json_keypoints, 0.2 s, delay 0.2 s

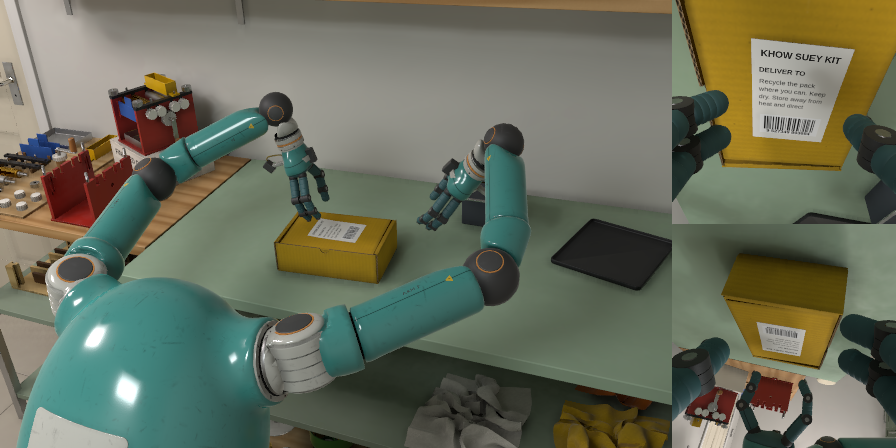R 607 -258 177, 10 65 -76, -96 -13 -24, 66, tips 0 -42 146, 12 41 147, -12 41 147. L 597 6 142, 6 -31 -95, 99 14 1, 68, tips 0 45 145, 12 -40 147, -12 -40 147. Base. Camera -698 -751 942, 76 42 -49, 45 -89 -7
{"right": {"points": [595.1, -335.3, 267.8, 648.4, -251.8, 187.7, 566.3, -263.3, 166.8], "thumb": [0.0, -41.8, 145.8], "index": [11.5, 40.7, 146.6], "middle": [-11.5, 41.0, 146.7]}, "left": {"points": [590.4, 43.5, 255.5, 640.6, 12.0, 142.3, 553.7, -0.3, 141.3], "thumb": [0.0, 44.6, 145.4], "index": [11.5, -40.4, 146.5], "middle": [-11.5, -40.2, 146.7]}, "base": [0.0, 0.0, 0.000]}

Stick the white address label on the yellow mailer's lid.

{"right": {"points": [595.1, -335.4, 267.6, 648.4, -252.0, 187.4, 566.2, -263.5, 166.5], "thumb": [0.0, -41.8, 145.7], "index": [11.5, 41.0, 146.5], "middle": [-11.5, 41.4, 146.3]}, "left": {"points": [548.9, 158.9, 281.3, 612.8, 119.6, 178.2, 528.0, 112.5, 164.4], "thumb": [0.0, 42.0, 145.6], "index": [11.5, -41.0, 146.5], "middle": [-11.5, -41.4, 146.6]}, "base": [0.0, -0.1, 0.000]}
